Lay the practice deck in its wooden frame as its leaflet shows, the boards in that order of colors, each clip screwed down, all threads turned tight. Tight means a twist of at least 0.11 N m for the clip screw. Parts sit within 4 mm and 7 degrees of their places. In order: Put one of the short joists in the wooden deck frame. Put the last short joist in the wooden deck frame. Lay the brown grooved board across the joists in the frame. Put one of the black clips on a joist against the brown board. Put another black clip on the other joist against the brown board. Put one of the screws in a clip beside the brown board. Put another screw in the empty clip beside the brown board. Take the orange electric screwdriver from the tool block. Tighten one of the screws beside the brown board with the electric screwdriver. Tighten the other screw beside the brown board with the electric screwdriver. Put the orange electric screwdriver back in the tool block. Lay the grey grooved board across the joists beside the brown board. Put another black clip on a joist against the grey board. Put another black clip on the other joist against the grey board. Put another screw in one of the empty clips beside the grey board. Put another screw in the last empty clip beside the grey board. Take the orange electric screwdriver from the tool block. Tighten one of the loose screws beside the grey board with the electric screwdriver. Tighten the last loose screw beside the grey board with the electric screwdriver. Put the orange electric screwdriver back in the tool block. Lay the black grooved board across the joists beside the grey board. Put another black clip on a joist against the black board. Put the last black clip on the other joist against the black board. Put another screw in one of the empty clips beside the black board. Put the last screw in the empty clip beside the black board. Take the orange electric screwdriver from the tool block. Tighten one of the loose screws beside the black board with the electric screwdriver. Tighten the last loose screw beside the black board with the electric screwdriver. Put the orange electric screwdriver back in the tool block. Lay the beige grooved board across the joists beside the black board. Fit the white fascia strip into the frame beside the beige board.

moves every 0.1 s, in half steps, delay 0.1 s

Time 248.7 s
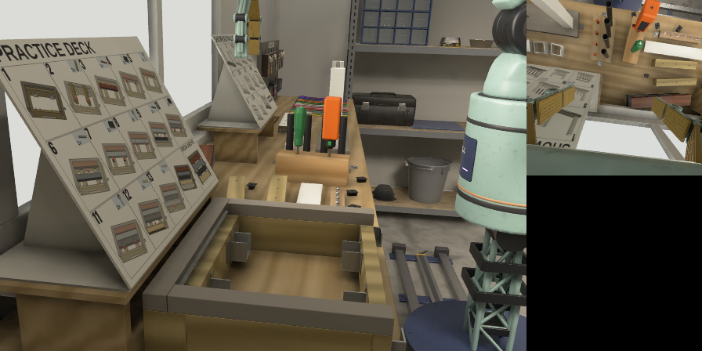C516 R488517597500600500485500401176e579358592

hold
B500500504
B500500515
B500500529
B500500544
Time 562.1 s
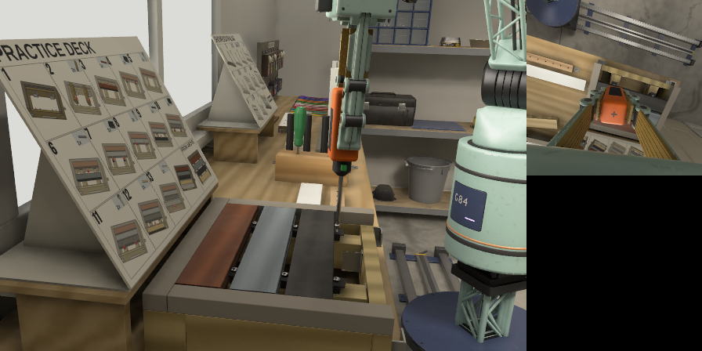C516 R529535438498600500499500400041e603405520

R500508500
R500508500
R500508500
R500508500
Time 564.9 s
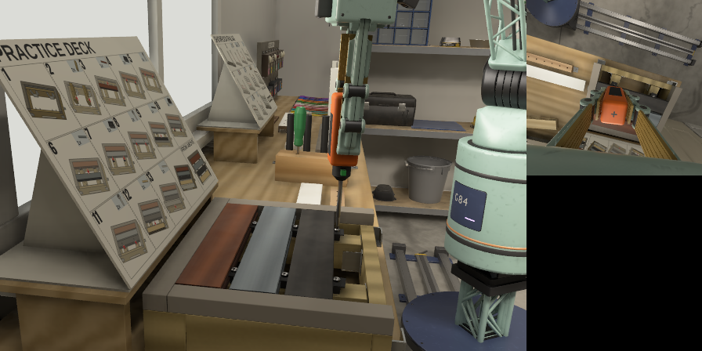C516 R529537438498600500499500400041e602406520

R500508500
hold
R500508500
hold
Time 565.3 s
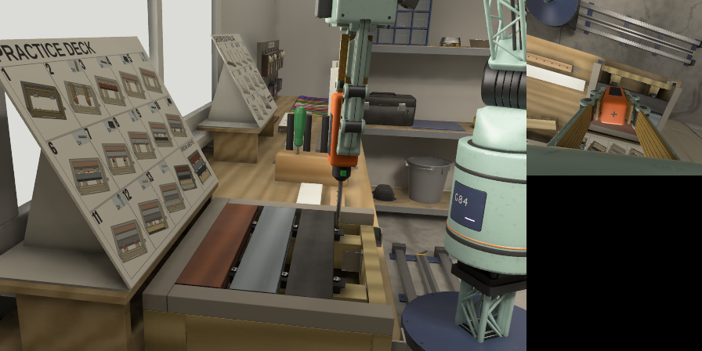C516 R529537438498600500500500400041e602406520

hold
hold
hold
hold
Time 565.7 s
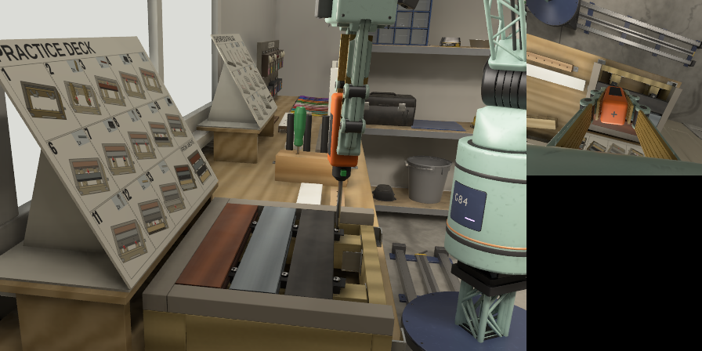C516 R529537438498600500501500400041e602406520

hold
hold
R500508500500502500500
R500506500500500500500
R498502500500498500500
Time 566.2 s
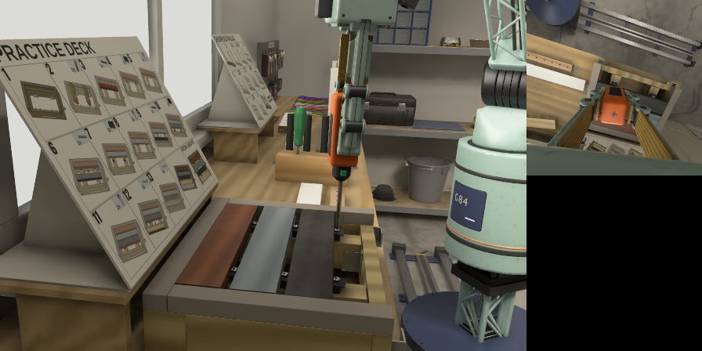C516 R529537438498600500501500400041e602406520

R498498500
R498492500500498500500
R500474502
R500456508
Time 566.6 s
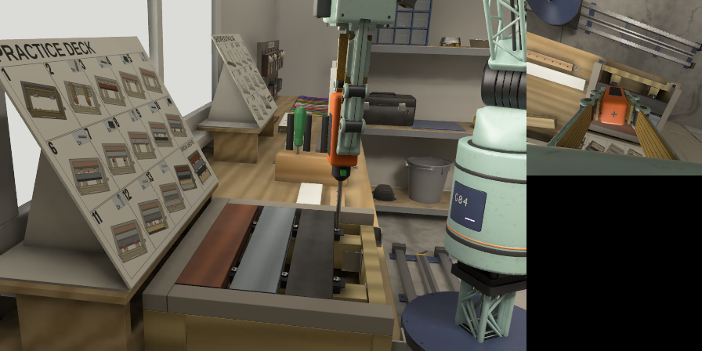C516 R529534438498600500503500400041e602406520

R505456532
R507468559
R507482584
R510490599500502498500
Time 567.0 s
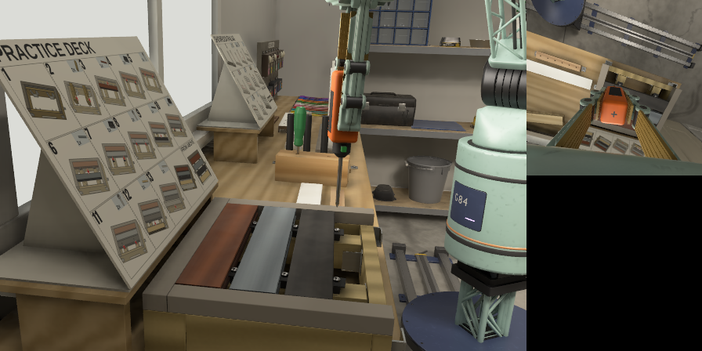C516 R530529450498600499503499400041e607398530

R511498605
R511498605
R511498605
R511496603504502499500
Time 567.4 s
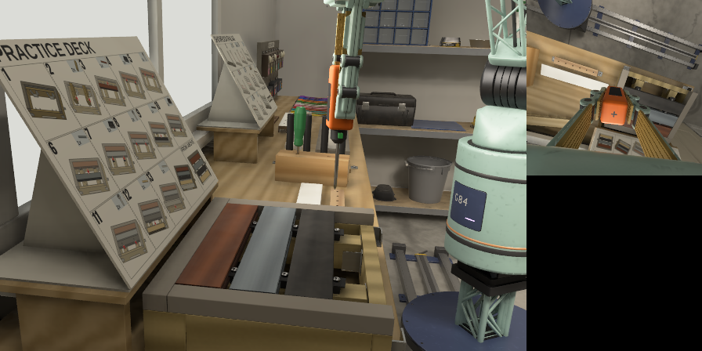C516 R533529476498600498502498400041e612389544

R511496603
R511498603
R511498605
R511498605
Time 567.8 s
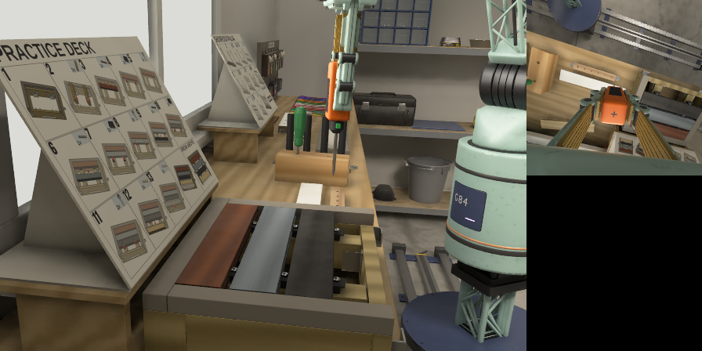C516 R535529495498600498501498400041e617382558

R511498605504502499500
R509498603
R509496603
R509496603
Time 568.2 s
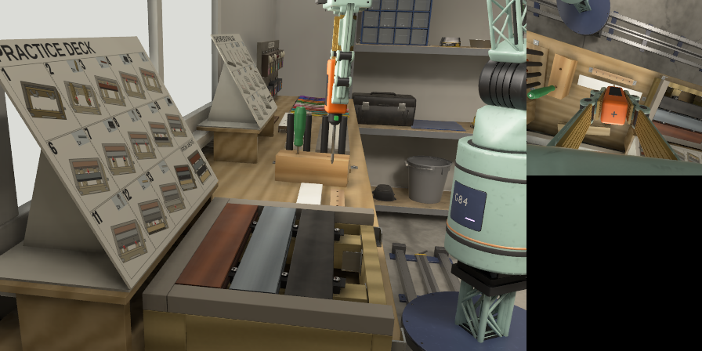C516 R538529518498600498500498400041e623377570

R511498603
R511498605504502499500
R509498605
R509498605
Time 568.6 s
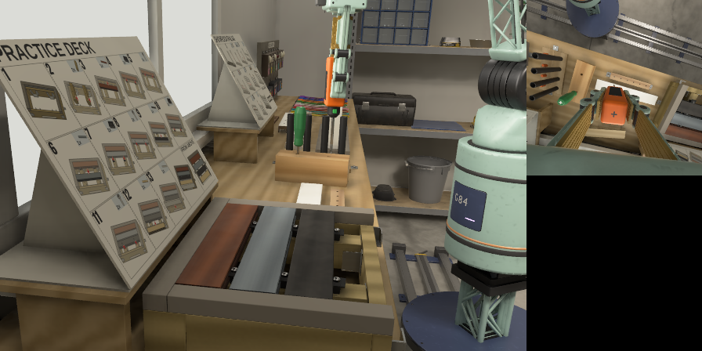C516 R540529544498600498499498400041e629374580

R511498605
R509498603
R509502592
R507506577506502499500
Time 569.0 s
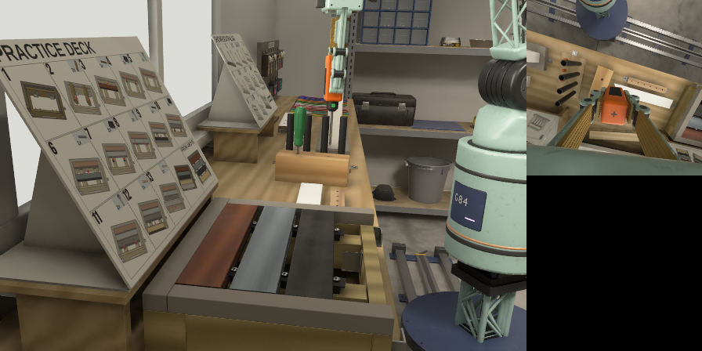C516 R542529563498600498499498400041e634372589

R504514552
R502518529
R499518512
R497512503
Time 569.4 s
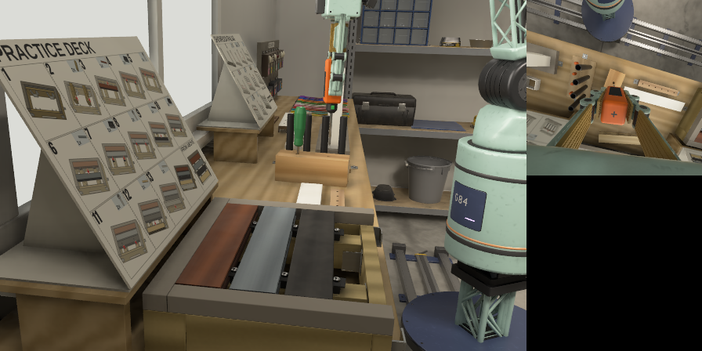C516 R543533571499600500499500400041e633372590

R499506498
hold
hold
hold
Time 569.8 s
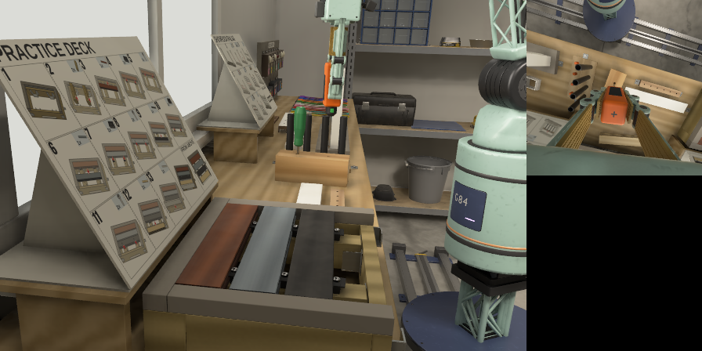C516 R543534571498600500499500400041e632372590

R500502500
R500508500
R502518500
R504526499
R504538499
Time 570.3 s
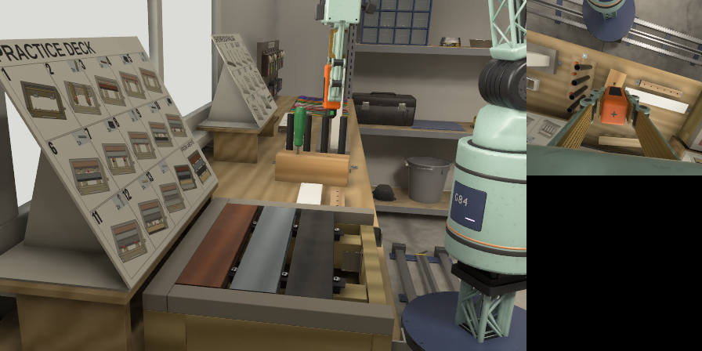C516 R544538571499600500499500400041e630373589

R502546499
R500550500
R500548500
R500544500
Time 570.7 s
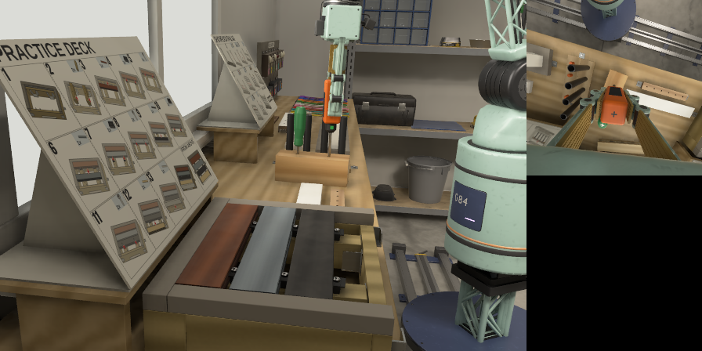C516 R544547571499600500499500400041e621376587

R500534500
R502522500
R500514500500500500513
hold
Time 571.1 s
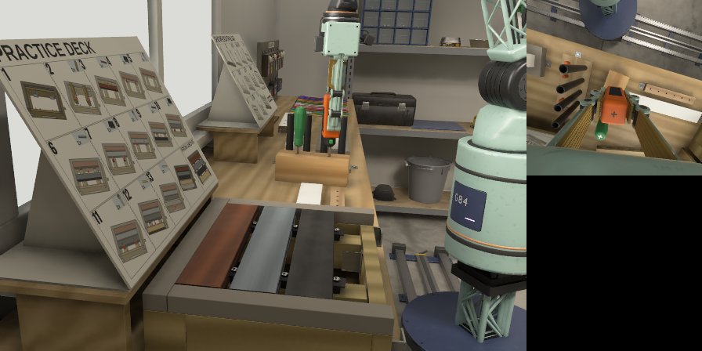C516 R544555571499600500499500400041e616378586

hold
hold
hold
hold
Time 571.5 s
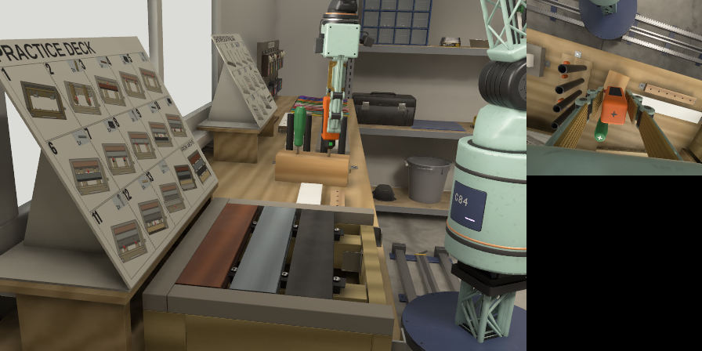C516 R544555571499600500499500400054e616378586

R500486500
R500468500
R502442500
R500424500
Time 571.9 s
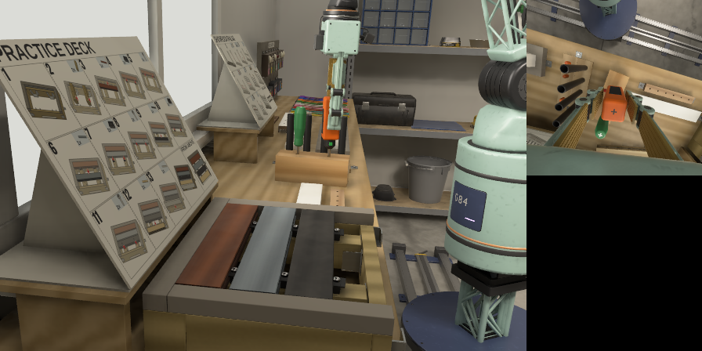C516 R544550571498600500499500400055e622375588

R500412500
R498414500
R489430495500494500500
R473452492500486498500
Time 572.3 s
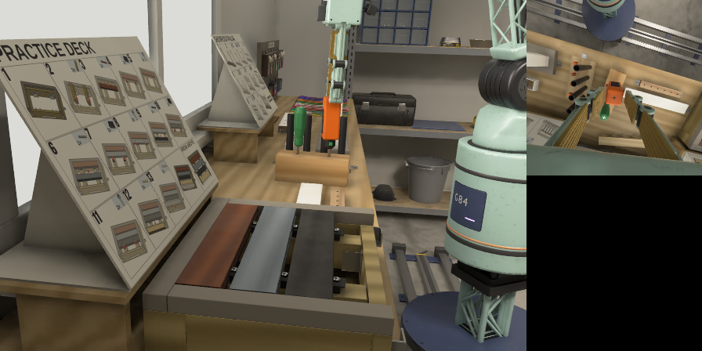C516 R544532570498600500499500400055e635372591

R448490484500474498500
R425524477500464498500
R412544473500456498500
R408550473500454500460
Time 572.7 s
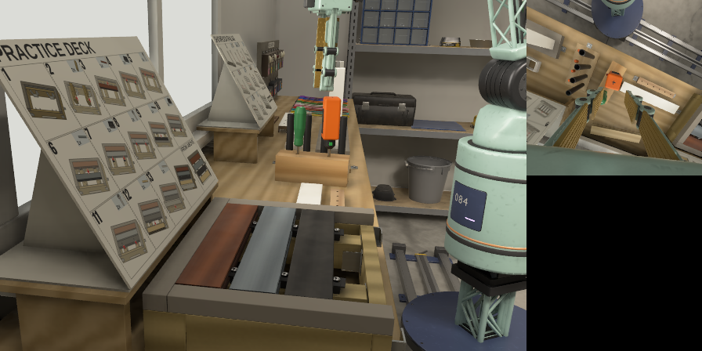C516 R529532566500600500525500403055e620376587

R408550471500454502500
R408552471499452504500
R408552471499452504500
R408550471499454504500
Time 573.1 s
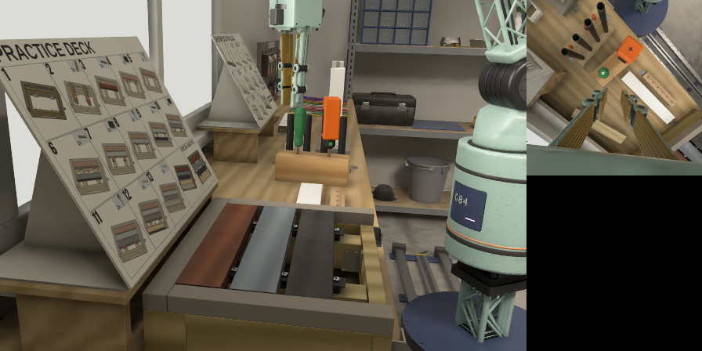C516 R509543560501600500558500418015e599386581

R406550470499454504500
R406552472499452504500
R408554473497452505500
R410556471497454505500
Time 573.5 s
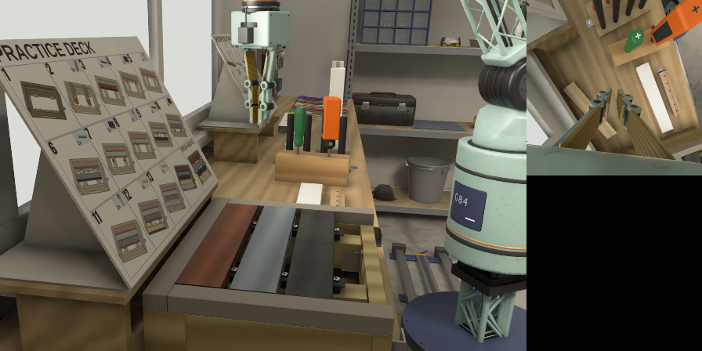C516 R489554554502600500583499444015e579398576

R416560474499454506500
R418566475499454504500
R421570476499454504500
R425574477499454506500
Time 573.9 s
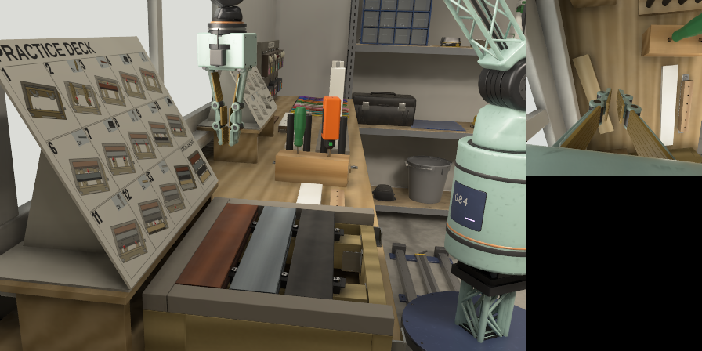C516 R473565549502600501596498471015e562413571

R433576478499456506500
R440572482499460506500
R461558489499474506500
R484540496499490506500
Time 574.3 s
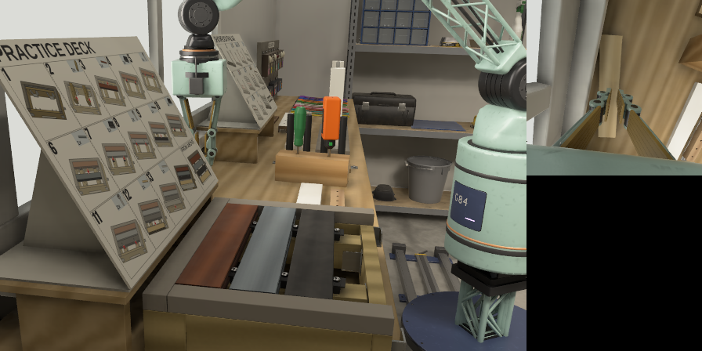C516 R459582545502600501600498503015e550427568

R498522500
R506516499
R516508500500500502500
R524506501
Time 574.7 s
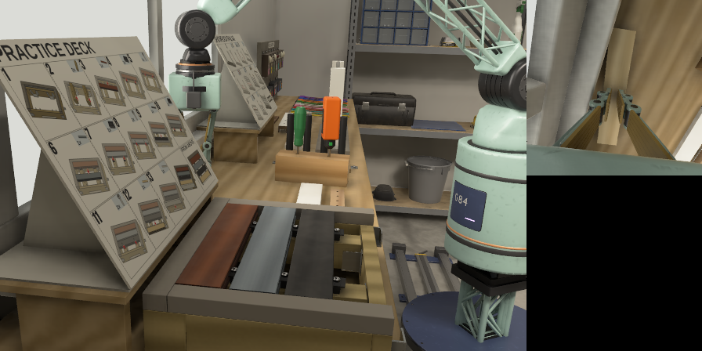C516 R460585545500600500600500504014e550427568

R528506502
R529506500500500500500
R529506500
R526504502
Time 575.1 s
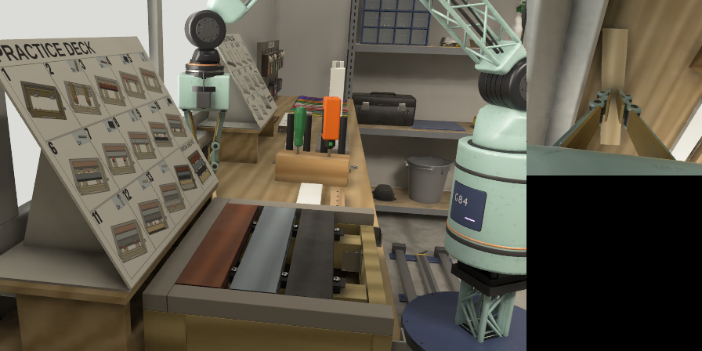C516 R465585545499600500600501504014e553423568

R518498500
R510492500
R502492499
hold
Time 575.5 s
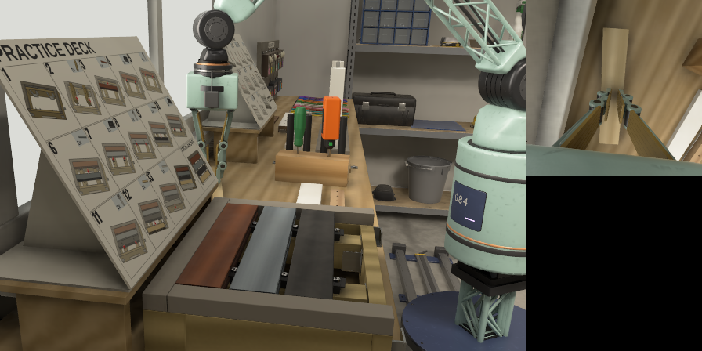C516 R468584545499600500600501504015e555421568

hold
hold
R498484516500500500540
R496470534500500500540
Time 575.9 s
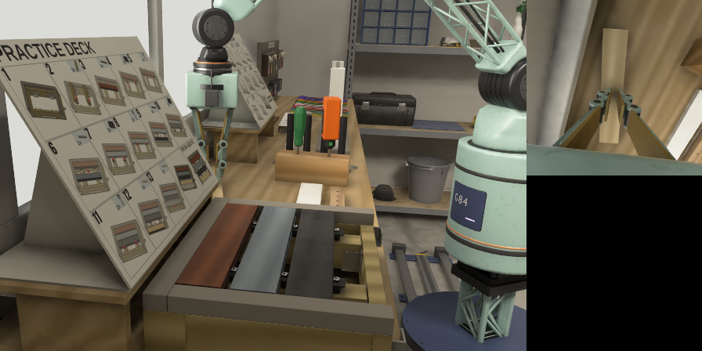C516 R468584545500600500600500504015e555421568

R494458546500500500540
R491464547500500500540
R496482536500500498533
R497504520
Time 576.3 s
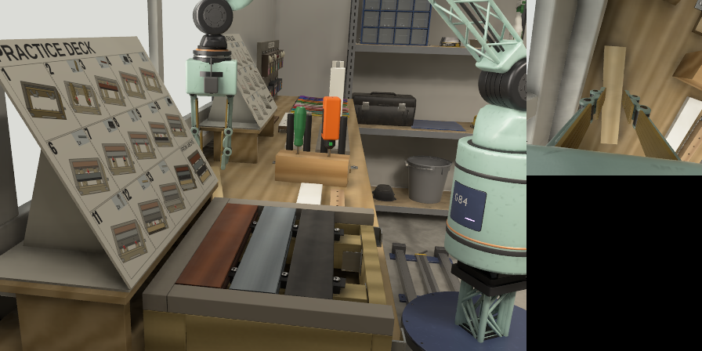C516 R467575555500600500600500504065e557417575

R499516506
R500512502
R500506500
hold
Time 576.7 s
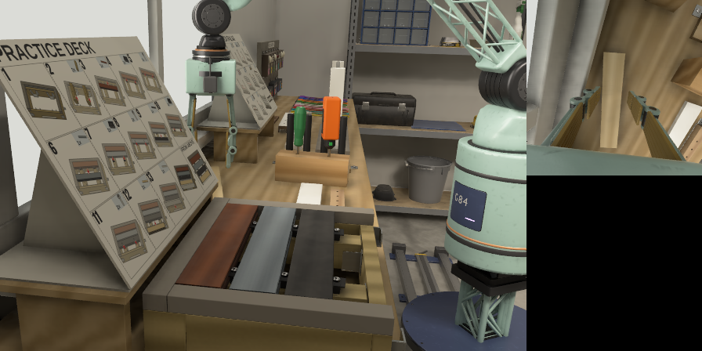C516 R467578556500600500600500504069e556418575

hold
hold
R500504490500498500500
R501508478
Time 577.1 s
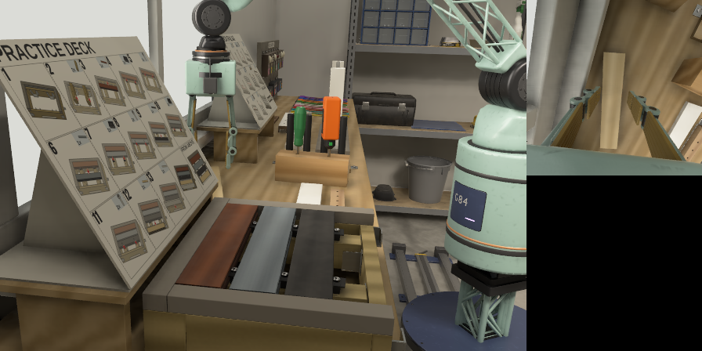C516 R467578556500600500600500504069e556419574

R501514461500494500500
R501516451500492502500
R501522451500492502500
R501526459500494500500
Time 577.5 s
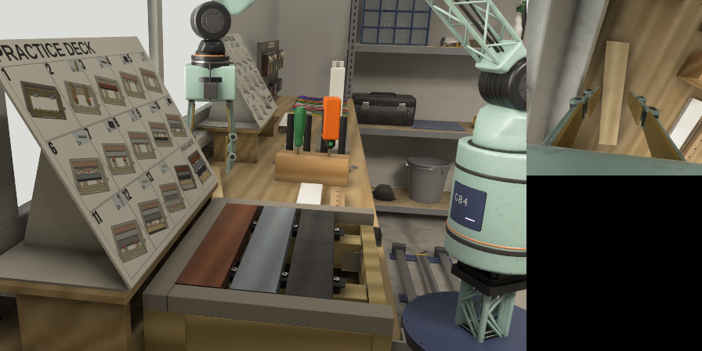C516 R467581547500600500600500509069e555421568

R499530477
R500530490498498500500
R499522498
R498516500
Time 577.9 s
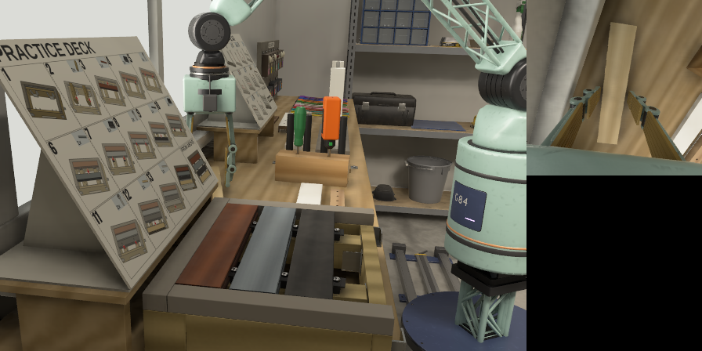C516 R467588543500600500599500512069e552425566

R500508500
hold
hold
R500500500500500500460
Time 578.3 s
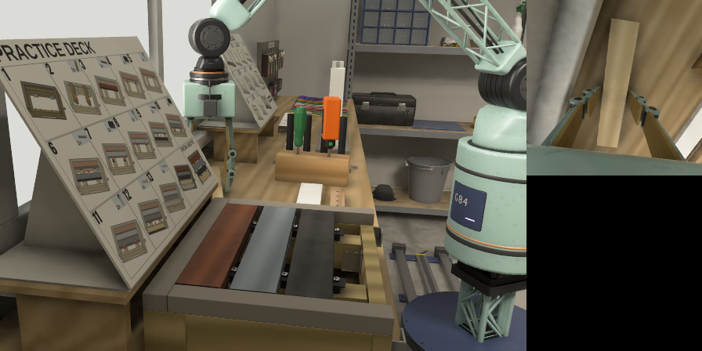C516 R467589543500600500599500512069e552425566

R500500500500500500460
R500500500500500500460
R500500500500500500460
R500500500500500500460
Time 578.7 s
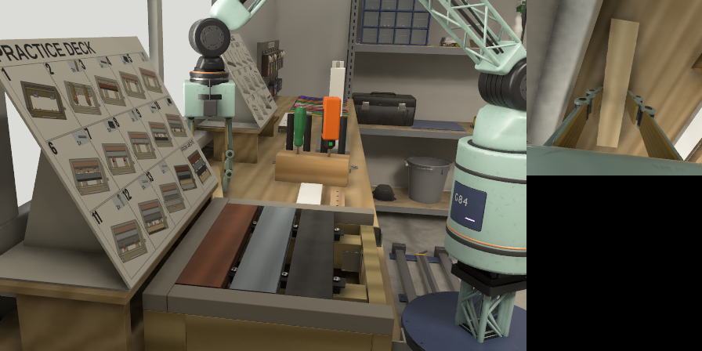C516 R467589543500600500599500512056e552425566

R500500500500500500490
R500500500500500500490
R500500500500500500490
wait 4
R503474495
R509446488500502500500
R524424469
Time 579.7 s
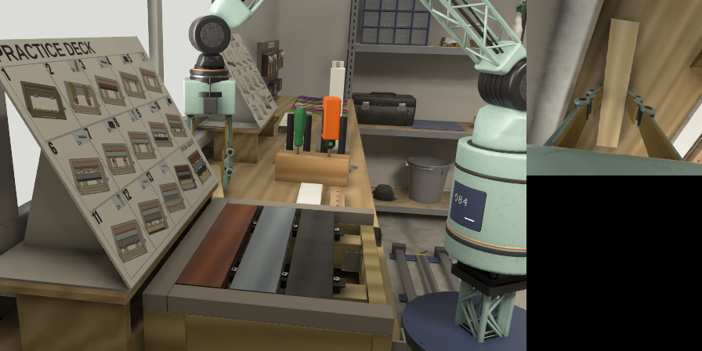C516 R468584542500600500599500511056e554422566

R536422453500504500500
R544422444502506500500
R545426440500504498500
R543438436499504498500
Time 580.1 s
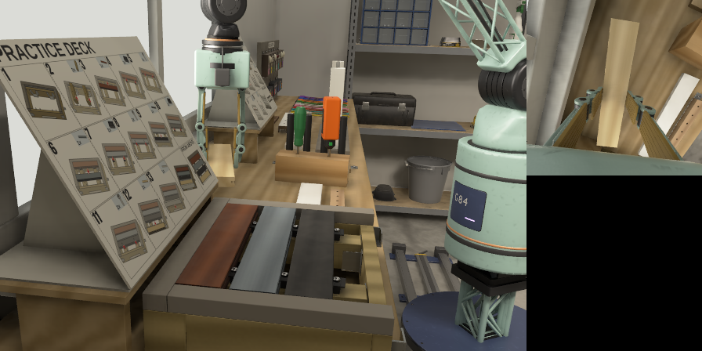C516 R477567530499600500600501508056e567412561

R544450434499504498500
R550462427499504498500
R552472424500506498500
R554484418
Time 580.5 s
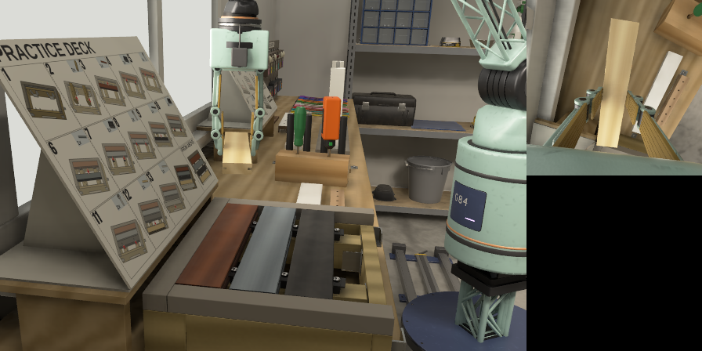C516 R487558514499600501600501503056e576406555

R555494414499504498500
R557498415499504498500
R557498415499504498500
R556498410496504499500
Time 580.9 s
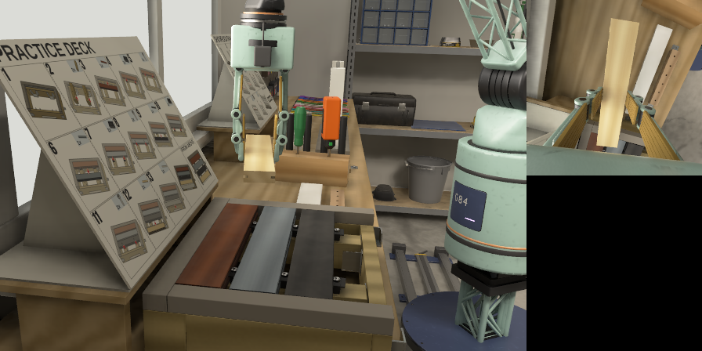C516 R499558496499600501600501500056e583405545

R551498411496506499500
R549498411
R546500408499504498500
R544500406499506498500
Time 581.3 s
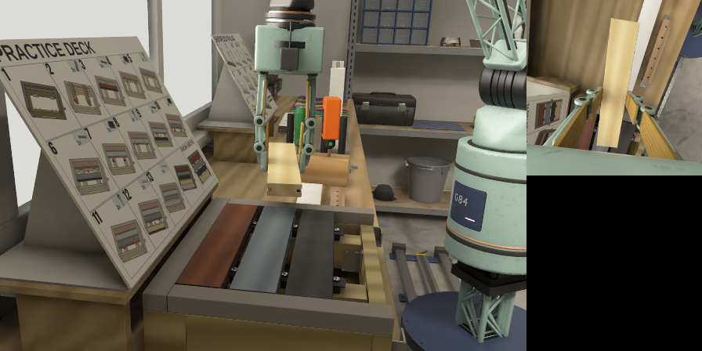C516 R512558473500600501600500496056e588406535

R544500406
R542498405498504500500
R540498405498504500500
R539498402496504499500
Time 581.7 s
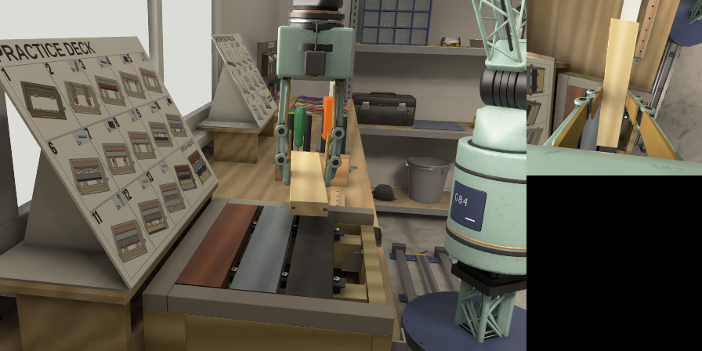C516 R520558455500600502600500492056e592410523

R539500402496506499500
R540500405
R540500405498504501500
R538500404498504501500
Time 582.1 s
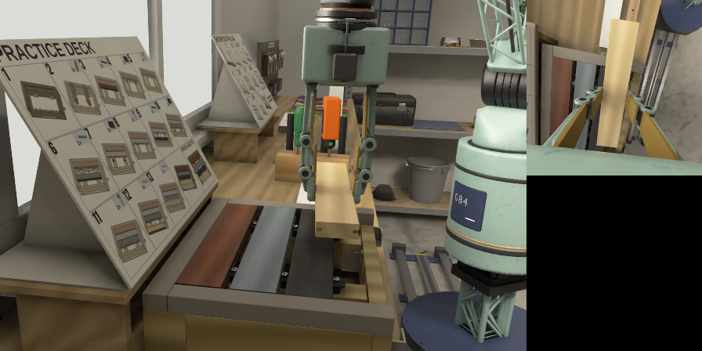C516 R529558431500600502599501488056e596416511

R538502406496504499500
R534512415496504499500
R529524429496504499500
R518530459
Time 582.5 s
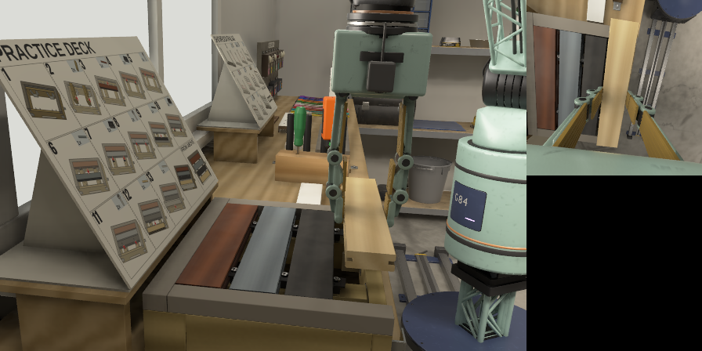C516 R536560415500600501599500485056e599424500

R505528489
R499520504
R497512503
R498504501
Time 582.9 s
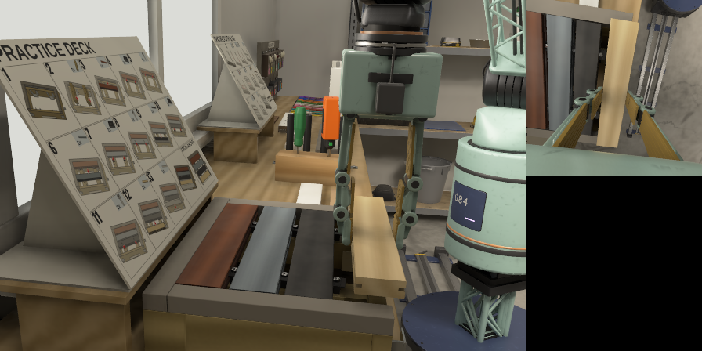C516 R536565414500600500599500485056e598426498

hold
hold
hold
R500504500
R500510502
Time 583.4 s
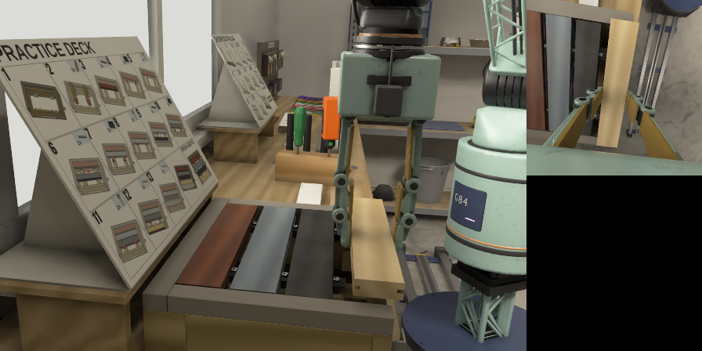C516 R536566414500600500599500485056e598426498

R500516502
R500518500
R500522500
R502522500
